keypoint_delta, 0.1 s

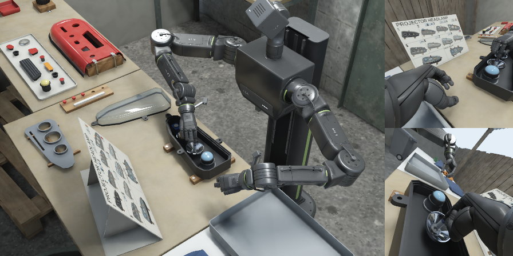R -23 1229 1281, 10 94 -32, 7 -32 -94, 0, tips 18 37 67, 15 41 105, 5 37 63, -8 33 55, -19 32 50. L 87 1190 1039, -5 84 54, 100 0 10, 24, tips 13 -21 105, 20 -58 106, 5 -57 105, -8 -34 55, -18 -32 50. Base. Camera 1311, -2 67 74, 100 3 0

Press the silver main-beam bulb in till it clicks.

R498514498501501503501501503t500500500i500499500m500500500r500499501l500500500 L499501499504499501495499500t500500500i500500500m500500500r500500500l500500500 B500500500
